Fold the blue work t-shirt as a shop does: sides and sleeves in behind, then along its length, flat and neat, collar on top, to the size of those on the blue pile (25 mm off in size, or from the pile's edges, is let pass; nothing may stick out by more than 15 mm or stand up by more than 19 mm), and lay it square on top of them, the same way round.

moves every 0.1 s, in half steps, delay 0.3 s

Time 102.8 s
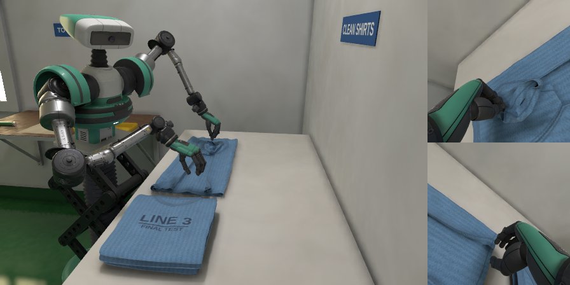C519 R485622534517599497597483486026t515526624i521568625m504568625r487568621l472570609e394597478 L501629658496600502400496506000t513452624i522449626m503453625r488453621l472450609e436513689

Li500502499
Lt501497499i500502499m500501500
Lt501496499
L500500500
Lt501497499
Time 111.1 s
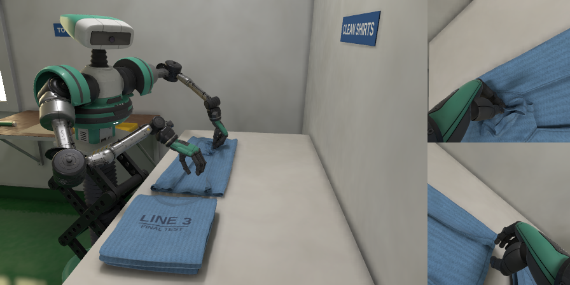C519 R485622534517599497597483486026t515526624i521568625m504568625r487568621l472570609e394597478 L505636642458591500410458490000t514456625i522450625m505451627r487453622l472451610e446549695

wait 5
L498494499500498496500
L496488500499498491500
L493482501499498487500
L488480502500500485500
L482480501498500484500
L478482502499498482500
L478484502499498482500
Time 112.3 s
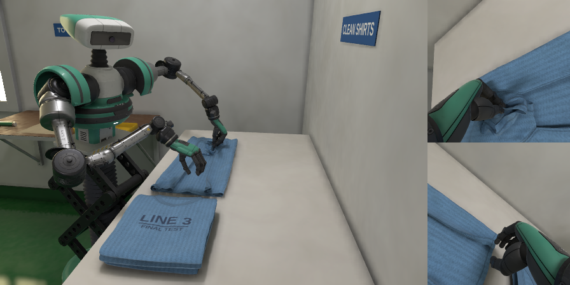C519 R485622534517599497597483486026t515526624i521568625m504568625r487568621l472570609e394597478 L504634642464593500407464489000t514456625i522450625m505451627r487453622l472451610e444541695

L478488502498498484500
L480492501497498486500
L485494500497498490500
L491496501500500496500
hold
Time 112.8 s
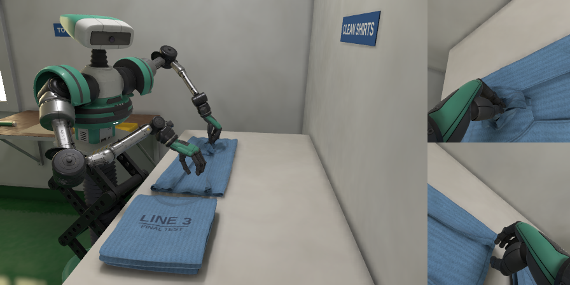C519 R485622534517599497597483486026t515526624i521568625m504568625r487568621l472570609e394597478 L499630643479598498403479488000t514456625i522451625m505451627r487453622l472451610e439529695

L500500500
hold
hold
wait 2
L494500500500504496500
L487500499499510491500
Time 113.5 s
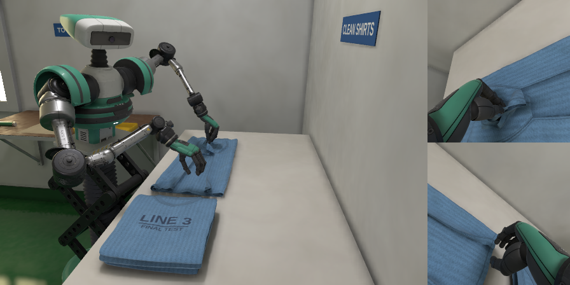C519 R485622534517599497597483486026t515526624i521568625m504568625r487568621l472570609e394597478 L498629643482598498402482488000t513456625i522451625m505451627r487453622l472451610e438527695

L479500498497516486500
L475502499498520484500
L472504500497522480500
L470506499497524480500
L468508498497526480500
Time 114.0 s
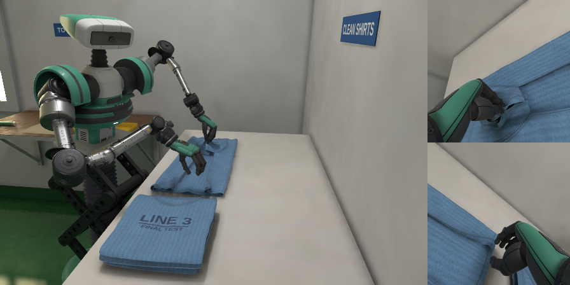C519 R485622534517599497597483486026t515526624i521568625m504568625r487568621l472570609e394597478 L495630643491600499400491499000t513456625i522451625m505451627r487453622l472451610e435524695

L470510499497526480500
L475510499497524480500
L477510497497522481500
L481508499497520486500
L487508501498514488500
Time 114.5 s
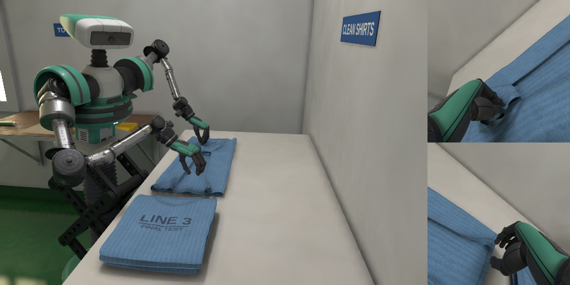C519 R485622534517599497597483486026t515526624i521568625m504568625r487568621l472570609e394597478 L488632642509600497403509521000t513455625i522451625m505450627r487453622l472451610e427525697

L494504500500508494500
hold
hold
L500500500
hold
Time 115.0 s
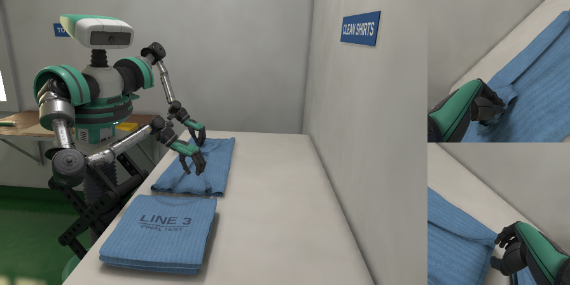C519 R485622534517599497597483486026t515526624i521568625m504568625r487568621l472570609e394597478 L485634642517598495406517531000t513455625i522451625m505450627r487453622l472451610e424527699

hold
L502502501499498497500
L506504500499494497500
L511504500500488496500
L515506500498486495500
L516508498499486493500
L515508500499486493500
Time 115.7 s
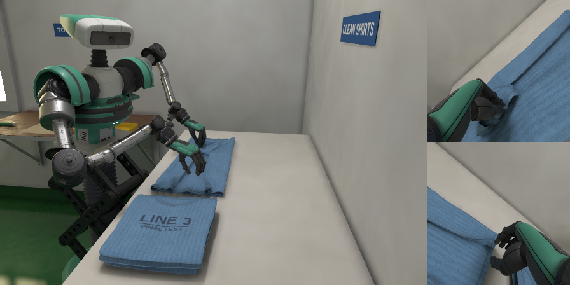C519 R485622534517599497597483486026t515526624i521568625m504568625r487568621l472570609e394597478 L487635642519598495405519526000t513455625i522451625m505450627r487453622l472451610e425529699

L511506500500488496500
L509504499500490496500
L506502500
hold
hold
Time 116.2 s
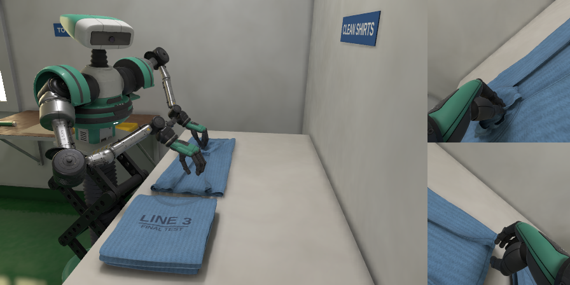C519 R485622534517599497597483486026t515526624i521568625m504568625r487568621l472570609e394597478 L490636642524597496404524515000t513455625i522451625m505450627r487453622l472451610e428534700

hold
L500496500t505469485i497517492m500510494r500498500l500498500
L500494500t503488494i499504497m499499497r500492501l499494500
L500492500t502510499i500489500m499490499r499485501l499484500
L500492500t502514500i500484501m499486500r500483500l500482500
L500492500t502521500i499484500m500486499l501488500
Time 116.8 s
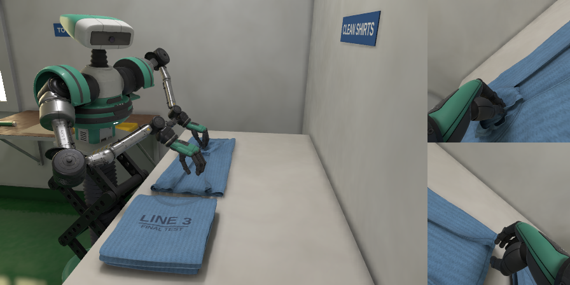C519 R485622534517599497597483486026t515526624i521568625m504568625r487568621l472570609e394597478 L491636642524597496404525515000t514455625i522450626m505449626r487450622l472449610e428534700

L500490500t501514500r501493499l501493499
L500486500501500503500t500506500i499497499m500496499
L501482503501502507500
L505480509501504509500m500501500
L509478516503506510500
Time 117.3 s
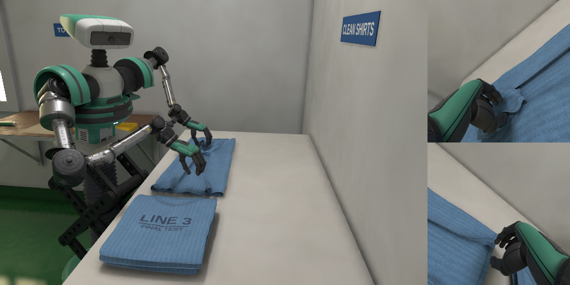C519 R485622534517599497597483486026t515526624i521568625m504568625r487568621l472570609e394597478 L491634642524597497404524515027t515474624i521433625m504432625r487433621l472431609e427532700

L510478523504506512500
L512480529504506512500
L517482533503506514500
L518484535503508514500
L517486537503508514500
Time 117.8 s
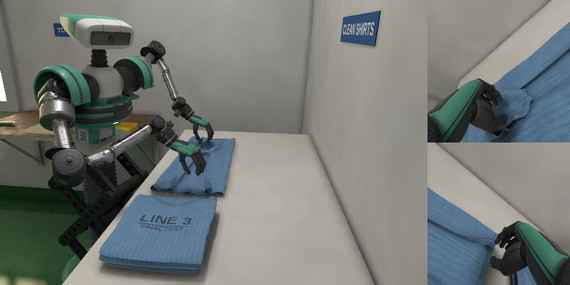C519 R485622534517599497597483486026t515526624i521568625m504568625r487568621l472570609e394597478 L492628647514599498403514519025t515474624i521433625m504433625r488433621l472430609e423523697

L517488539503508514500
L517490537503506514500
L518492535504506512500
L515494532504506512500
L514494529503506510500
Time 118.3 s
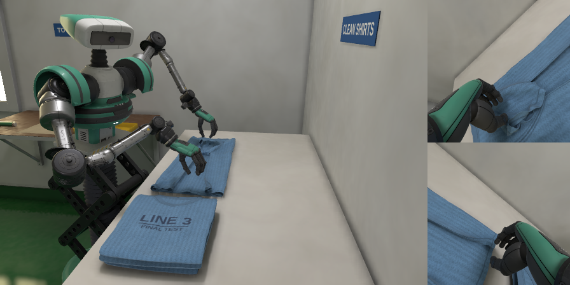C519 R485622534517598497597483486026t515526624i521568625m504568625r487568621l472570609e394597478 L496625657501600500403501526025t515474624i521433625m504433625r488432621l472430609e427512691

L512496524501504509500
L510496519501504507500
L504498510
hold
hold
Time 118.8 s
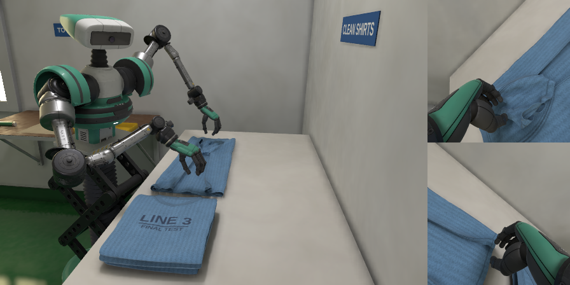C519 R485622534517599497597483486026t515526624i521568625m504568625r487568621l472570609e394597478 L500624663492600502405492531025t515474624i521433625m504433625r488432621l472430609e435505684

B496499500
B484496500
B470493499
B464492499
R487492501 B470494499
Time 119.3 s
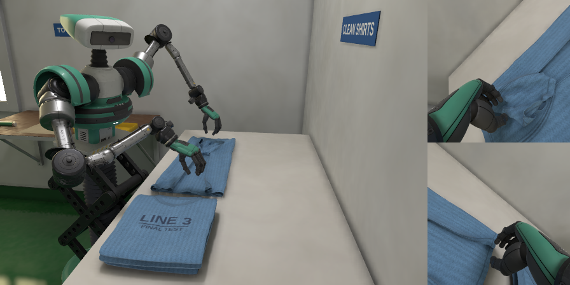C519 R484623534516599497598483486026t515526624i521568625m504568625r487568621l472570609e392597478 L498624664491600503405491531025t515474624i521433625m504433625r488432621l472430609e432505684

B485497500
hold
hold
L510504497
hold
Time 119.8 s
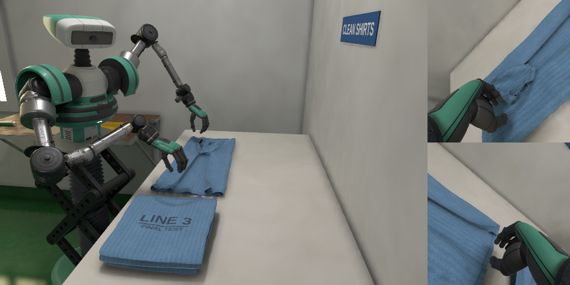C519 R469622537518598497597482486026t515526624i521568625m504568625r487568621l473570609e380597480 L484623667492600502405492531025t515474624i521433625m504433625r488432621l472430609e421505686

hold
hold
hold
hold
hold
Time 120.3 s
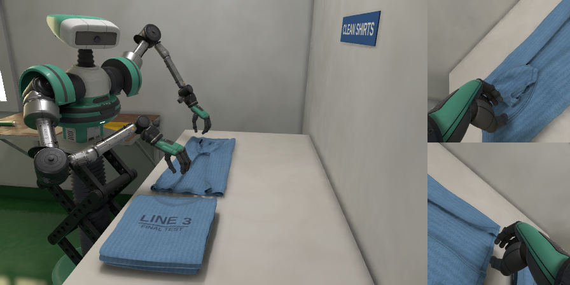C519 R470622536517598497597482486026t515526624i521568625m504568625r487568621l472570609e380597480 L485623666492600502405492531025t515474624i521433625m504433625r488432621l472430609e421505686

hold
R507498499501500503500t500493500i500506500m500507500r500507500l500507500 L498498495t500503500i500497500m500497500r500497500l500497500
R519498497501500507500t500490500i500510500m500510500r500511500l500510500 L502498490499498497500
R527498496503500510500r500509500l500508500 L503498486
R532498496502500512500l500504500 L504500484499498497500
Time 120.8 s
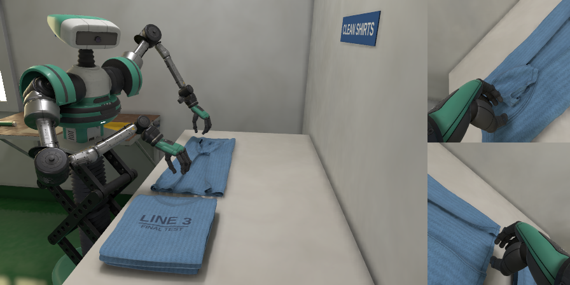C519 R472623536516599497598483486029t515525624i521569625m504569625r487569621l472572609e381597480 L486624666492600503405491531026t515474624i521432625m504433625r488432621l472430609e421505686

R535500494501500513500 L504500484501496498500
R539500494502500516500 L503500482499496497500
R546502493503500519500 L503502482499498497500
R549502491503500519500 L503506482500498496500
R549506491503500519500 L505508483
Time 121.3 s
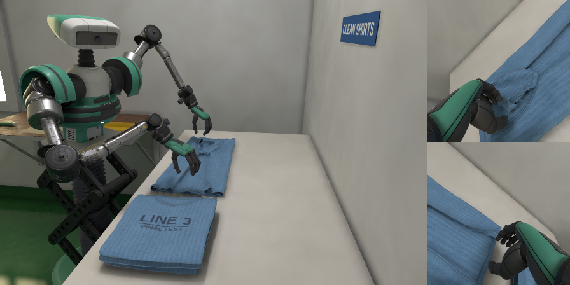C519 R480623535505600499599495485046t515516624i521578625m504577625r487578621l472580609e390595484 L487623662494600502404494529031t515477624i521430625m504430625r488430621l472428609e421506686

R548508493503500519500 L504510484499496497500
R548512493503500519500 L503514488499496497500
R545516494502500516500 L502516490499496497500
R539520494502500516500 L500516494500498496500
R533524494502500516500 L500516496500498496500
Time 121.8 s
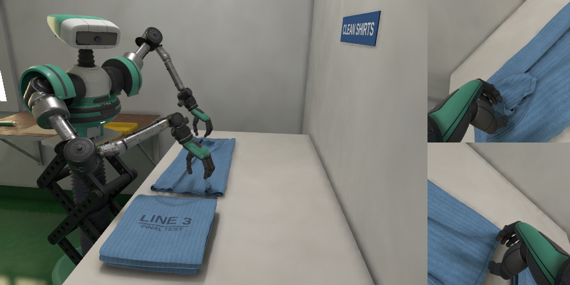C519 R492624533487599502598513486046t515516624i521578625m504577625r487578621l472580609e402591492 L488626658496600501404496526031t515477624i521430625m504430625r488430621l472428609e422510689

R524526494503500514500 L499518497499498497500
R516528498502500512500 L501516498499498497500
R510524497501500509500 L500514500499498497500
R504520500501500507500 L500512500
R502512501 L498508499500498500500
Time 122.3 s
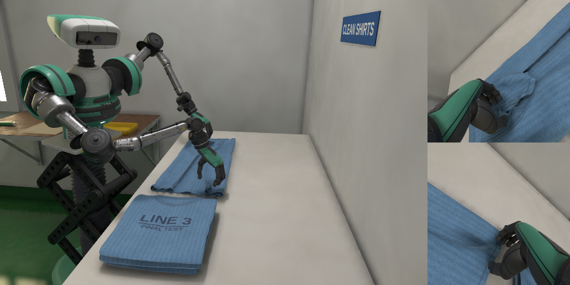C519 R499631532473596504595527486046t515516624i521578625m504577625r487578621l472580609e411587500 L489631656499600500403499524031t515477624i521430625m504430625r488430621l472428609e422517693

hold
hold
hold
hold
hold
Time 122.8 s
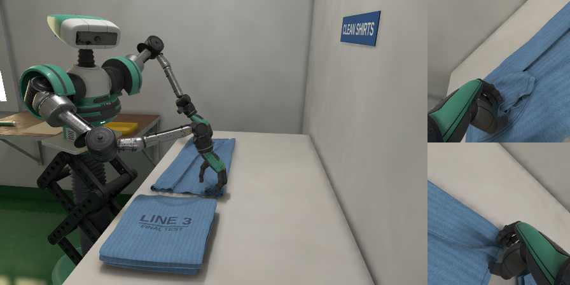C519 R500634532470595505594531486046t515516624i521578625m504577625r487578621l472580609e412587502 L488632656500600500403500523031t515477624i521430625m504430625r488430621l472428609e422519694

L499498502
hold
L499498502
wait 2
R499502497499500497500t500503500i500497500m500498500r500497500l500496500 L501502498
R500504496499500493500t500505500i500495500m500496500r500495500l500494500 L501504498
R500508494498500488500m500496500 L501504498
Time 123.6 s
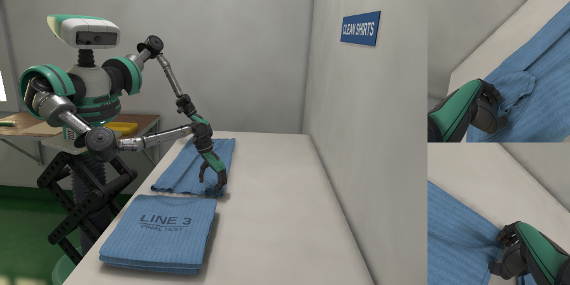C519 R500634532470595505594530486046t515516624i521578625m504577625r487578621l472580609e412587502 L488632657500600500403500523031t515477624i521430625m504430625r488430621l472428609e422519694

R501510492498500484500t500504500i500496500m500496500r500496500l500497500 L503504499
R499510493497500486500t500503500m499500500 L503504499
R498506495498500488500t501513498i499493499m500497500e485506483 L501504498
R499502497t500501500i500499500m499500500
Rt500509498i500495499m500496499
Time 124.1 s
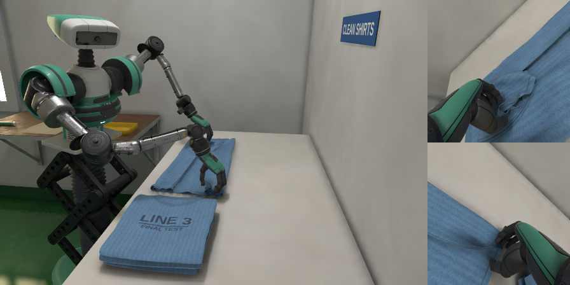C519 R500636530480598503597521486035t515522624i521572625m504573625r487572621l472574609e408590499 L489633656500600500403500523031t515477624i521430625m504430625r488430621l472428609e423520695

R500500500t499494501i500503500m500499500
Ri500502501
Rm500501501
hold
Rt500504500i500495499m500496500r500495500l500494500 Lt500495500i500504500m500504500r500504500l500505500
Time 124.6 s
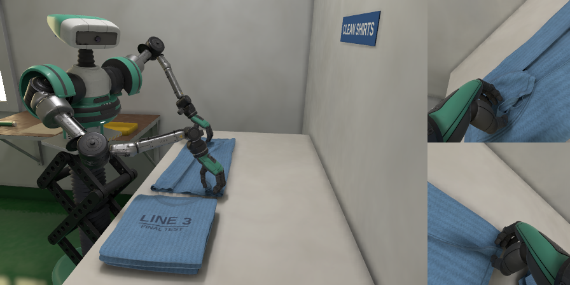C519 R501636530482598503597518486030t515525624i521570625m504570625r487572621l472574609e407590498 L489634656500600500403500523031t515477624i521430625m504430625r488430621l472428609e423520695

Ri500493499m500495500
Rt500505500i500494500m500495500r500495500l500495500 Lt500495500m500504500r500504500l500505500
Rt500504500i500496500m500495500r500495500l500495500 Lt500496500i500504500m500504500r500504500l500505500
Rt500503500i500496500m500495500r500495500l500495500 Lt500496500m500504500r500504500l500505500
Rt500503500i500495500m500495500r500495500l500495500 Lt500496500i500504500m500504500r500504500l501505500
Rt500504500m500495500r500495500l500495500 Lt500496500i500504500m500504500r500504500l501505500
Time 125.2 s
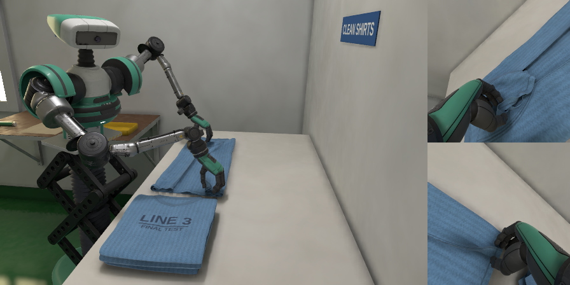C519 R501636530482598503597518486022t515528624i521564625m504566625r487566621l472568609e407590498 L489634656500600500403500523022t515472624i521434625m504435625r488434621l472433609e423520695

Ri500495500m500495500r500495500l501495500 Lt500496500i500504500m500504500r500504500l500504500
Rt500504500i500495500m500495500r500495500l501495500 Lt500496500i500504500m500504500r500504500l500504500
Rt500504500i500495500m500495500r500495500l500495500 Lt499496500i500504500m500504500r500504500l500504500
Rt500504500i500495500m500495500r500495500l500495500 Lt499496500i500504500m500504500r500504500l500504500
Rt500504500i500495500m500495500r500495500l500495500 Lt500496500i500504500m500504500r500504500l500504500
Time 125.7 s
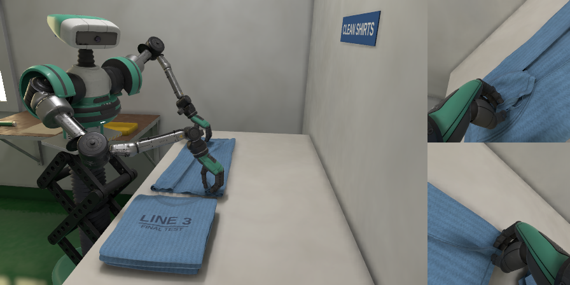C519 R501636530482598503597518486010t515533624i521558625m504558625r487558622l472559609e407590498 L489634656500600500403500523010t516466624i521440625m504441625r488440621l472441609e423520695

Rt500504500i500494499m500495500r500495500l500495500 Lt500495500i500504500m500505500r500504500l500504500
Rt500504500i500494499m500494500r500495500l500495500 Lt500495500i500505500m500505500r500505500l500505500
Rt500505500r500496500 Lt500494500i500505500m500505500r500505500l500505500
Rt500507500 Lt500493499i500506499m500506499r500505500
Rt501509497i499495498m500497498 Lt500494499i500507498m500506499r500504500
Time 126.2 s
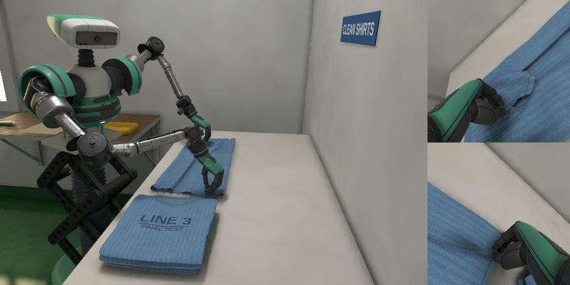C519 R501636530482598503597518486000t515537625i521551626m504550626r487551622l472552609e407590498 L489634656500600500403500523000t515460625i521446625m504447625r488446621l472447609e423520695

Rt502524491i498487495m501493496 Lt501483494i499509496m501505497
Rt504535483i497480491m501489494 Lt503470487i498516493m501508495
Rt505540480i497479490m501489494 Lt505460479i497521490m501511493
Rt505539480
Li495520491
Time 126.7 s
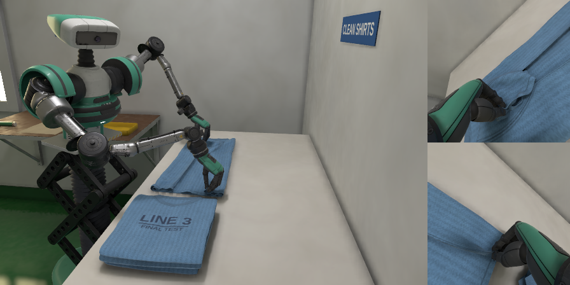C519 R501636530482598503597518486000t515537626i521549625m504548626r487547622l472549609e407590498 L489634656500600500403500523000t515460626i522448626m504449626r487453622l472451609e423520695

Lt505464481
Li497521490
hold
hold
hold
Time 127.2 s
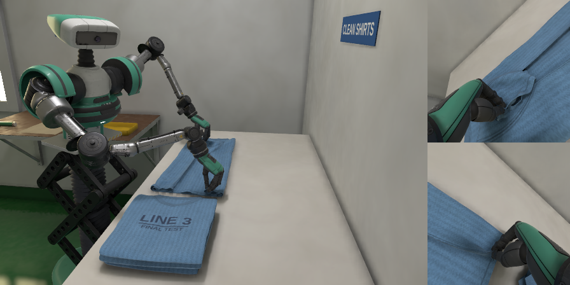C519 R501636530482598503597518486000t515538625i522549625m508548626r487547622l472549609e407590498 L489634656500600500403500523000t514456625i521448626m501450625r488453621l472451609e423520695

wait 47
R500498500499500497500 L500490500
R500496500500500496500 L503478499
R498492499500500496500 L504468500500498500500
R499492497498500495500 L508464501
R498490499499500493500 L515460500500496500500
R499490502499500493500 L520458499
R500488500499500491500 L526456500500496500500
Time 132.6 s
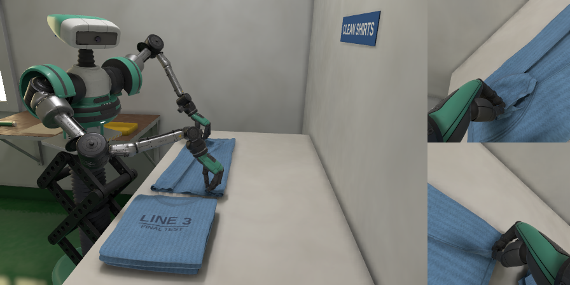C519 R501635530485599502598515486000t515538625i522549625m508548626r487547622l472549609e406590497 L490629656500600500403500522000t514456625i521448626m501450625r488453621l472451609e422515692

R501488498499500491500 L533454498
R501486498499500491500 L539454499500498500500
R502486501497500490500 L545456496500496500500
R502488501497500490500 L546460497
R503490499499500491500 L549464496501496498500
